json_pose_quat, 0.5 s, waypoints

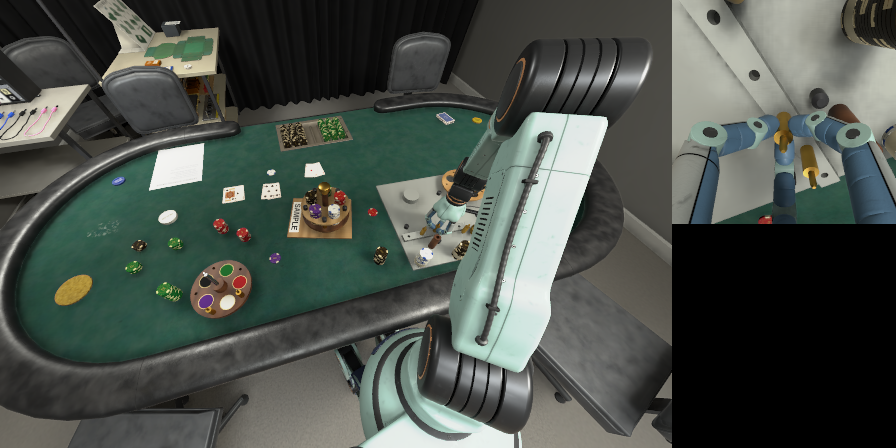R 280 -340 809, -1 0 -100, -27 96 0, 9, tips 0 -13 144, 11 6 144, -10 6 144. Base. Camera 39 179 1477, 51 -25 -83, -44 -90 0
{"arm": {"position": [0.280, -0.340, 0.809], "rotation": [0.003, 0.137, -0.991, -0.001], "gripper": 0.009, "thumb": [0.000, -0.013, 0.144], "index": [0.011, 0.006, 0.144], "middle": [-0.010, 0.006, 0.144]}, "base": [0.000, 0.000, 0.000]}

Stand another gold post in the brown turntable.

{"arm": {"position": [0.280, -0.340, 0.841], "gripper": 0.023, "thumb": [0.000, 0.011, 0.128], "index": [-0.020, -0.011, 0.116], "middle": [0.020, -0.012, 0.116]}}
